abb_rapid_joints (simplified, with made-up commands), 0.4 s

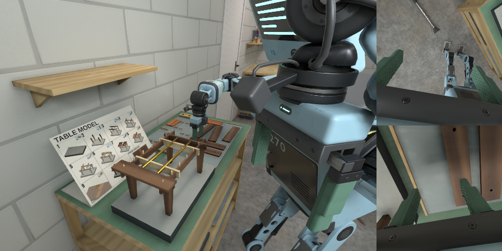R joints 102 91 -90 134 -94 85 84, 309 -397 122, 0 0 -100, -65 -76 0, 65. L joints 150 55 -95 98 120 -115 49, 400 318 440, 0 0 -100, 0 -100 0, 110. Torso joints 470. Base. Camera 573 490 621, -21 -88 -43, -97 22 1
T_ROB_R: MoveAbsJ [101.8,90.7,-90.0,133.7,-94.2,85.2,83.9], v10, fine, tool0;
T_ROB_R: g_MoveTo 65.0;
T_ROB_L: MoveAbsJ [150.5,54.7,-95.1,97.7,120.1,-115.1,49.1], v10, fine, tool0;
T_ROB_L: g_MoveTo 110.0;
Set_torso [469.9];
Set_base [0.0,0.0,0.0];

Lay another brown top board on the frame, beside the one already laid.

T_ROB_R: MoveAbsJ [92.5,96.7,-96.8,133.1,-104.3,72.5,79.3], v300, fine, tool0;
T_ROB_L: MoveAbsJ [150.4,54.6,-95.1,97.7,120.1,-115.1,49.0], v10, fine, tool0;
